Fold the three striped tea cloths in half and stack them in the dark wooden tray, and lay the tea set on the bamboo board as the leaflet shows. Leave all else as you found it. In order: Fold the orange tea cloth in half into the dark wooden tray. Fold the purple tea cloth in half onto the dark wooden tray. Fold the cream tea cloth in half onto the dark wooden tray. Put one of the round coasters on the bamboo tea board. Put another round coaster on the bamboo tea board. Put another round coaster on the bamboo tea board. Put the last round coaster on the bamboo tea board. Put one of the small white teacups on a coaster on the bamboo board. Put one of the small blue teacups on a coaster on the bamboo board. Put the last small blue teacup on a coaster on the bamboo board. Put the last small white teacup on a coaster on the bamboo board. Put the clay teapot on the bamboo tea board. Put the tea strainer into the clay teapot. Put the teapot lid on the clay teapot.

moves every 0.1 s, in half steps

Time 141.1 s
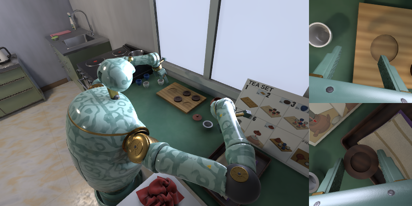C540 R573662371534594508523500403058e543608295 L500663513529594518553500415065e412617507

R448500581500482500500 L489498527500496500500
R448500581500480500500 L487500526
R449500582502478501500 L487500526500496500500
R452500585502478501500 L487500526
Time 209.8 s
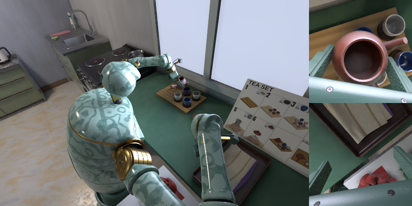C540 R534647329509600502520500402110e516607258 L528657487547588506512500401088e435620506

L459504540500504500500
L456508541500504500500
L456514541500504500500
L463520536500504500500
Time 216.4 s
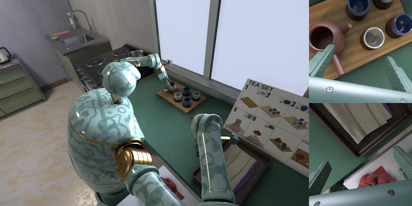C540 R534647329509600502520500402110e516608258 L511654477543590501503500400088e422620508

L539498417500504504500e581480492
L539498423501506503500e582484486
L540502426501504503495
L540502424499504502500
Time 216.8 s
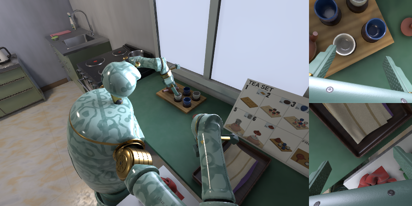C540 R534647329509600502520500402110e516608258 L520654461541591501501501400083e440616505

L540504424499504502500
L542506425499504502500
L543506423499504502495
L542506425501504503500
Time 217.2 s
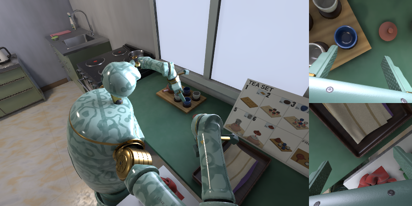C540 R534647329509600502520500402110e516608258 L529656444539592499498500400078e457613498

L544506426501504503500
L545508428499504502500
L545510428499504502496
L543510427499504502500
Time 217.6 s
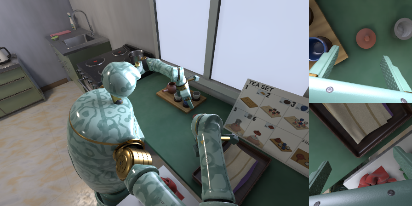C540 R534647329509600502520500402110e516608258 L539658429536593499495500400074e473612487

L545510428499504502500
L546512431500504500500
L547518429500504500500
L545524433500504500500
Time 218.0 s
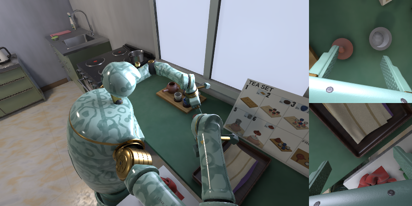C540 R534647329509600502520500402110e516608258 L549661414535594498492500400074e485613473

L542528438500504500497
L534530452498504499497
L525530465
L517522482
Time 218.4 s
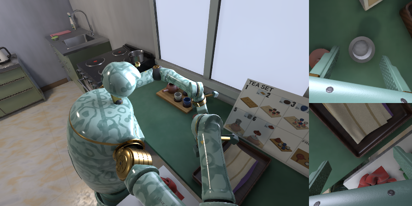C540 R534647329509600502520500402110e516608258 L556668404534594497490500400071e491617462

L509516491
L504506497
hold
hold
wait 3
